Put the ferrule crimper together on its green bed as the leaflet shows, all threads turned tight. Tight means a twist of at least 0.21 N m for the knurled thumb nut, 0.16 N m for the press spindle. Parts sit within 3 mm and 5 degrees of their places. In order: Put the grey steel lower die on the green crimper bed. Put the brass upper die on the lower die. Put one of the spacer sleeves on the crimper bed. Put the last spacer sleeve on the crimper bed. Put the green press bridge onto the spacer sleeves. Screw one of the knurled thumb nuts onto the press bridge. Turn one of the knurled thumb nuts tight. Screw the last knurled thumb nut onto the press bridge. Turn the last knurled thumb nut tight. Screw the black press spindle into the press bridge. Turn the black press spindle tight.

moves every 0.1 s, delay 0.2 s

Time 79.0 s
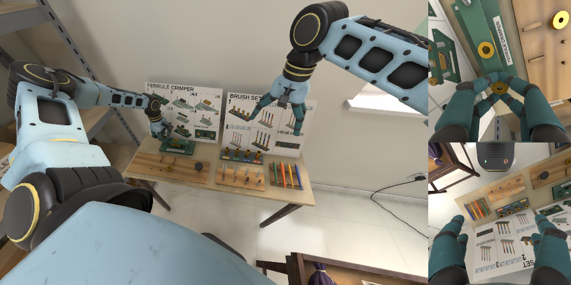C552 R546573331500600500414500551112t519434631i519566631m481566631r481434631e582529264 L432645375500600500443500418000t519504630i519493631m481496630r481507631e409543318

L501498498500583500500e504497503
L501498498500583500500
L501498498500583500500
L501498498500583500500e502501502
L501498498500583500500
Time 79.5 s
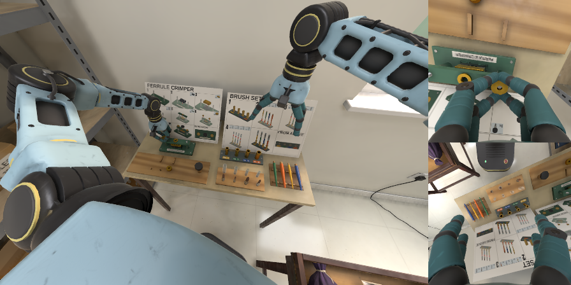C552 R546573331500600500414500551112t519434631i519566631m481566631r481434631e582529264 L432645375500600500401500512000t520504630i519493631m481496630r481507631e409544318

L501498498500583500500
L501498498500583500500
L501498498500581500500
L501498498500572500500
L501498498501560500500
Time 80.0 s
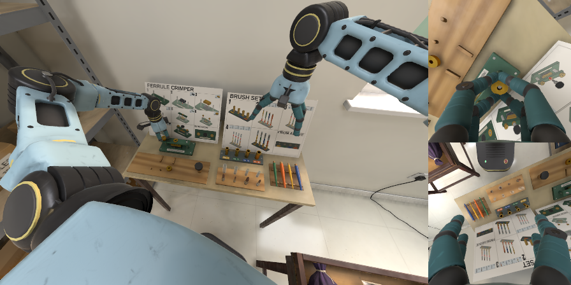C552 R546573331500600500414500551112t519434631i519566631m481566631r481434631e582529264 L433645375500600500455500589000t520504630i519493631m481496630r481507631e408545317

L501498498501540500500
hold
hold
L501498498500503500500
hold
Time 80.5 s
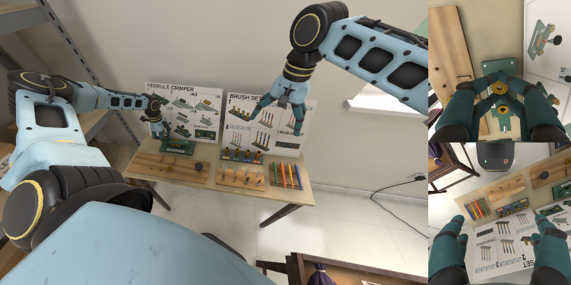C552 R546573331500600500414500551112t519434631i519566631m481566631r481434631e582529264 L433645375500600500528500596000t520504630i519493631m481496630r481507631e407546317

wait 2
L500498498500499500500t499492496i500515492
L500498498500496500500t499498498i500508495m500506496r500492495
L500498498500484500500t499510501i500495499m500493500r500506499
L500498498500469500500t499517501i500486500m500483501r500515500
L501498498500451500500t499518501i500484501m500482501r500515501
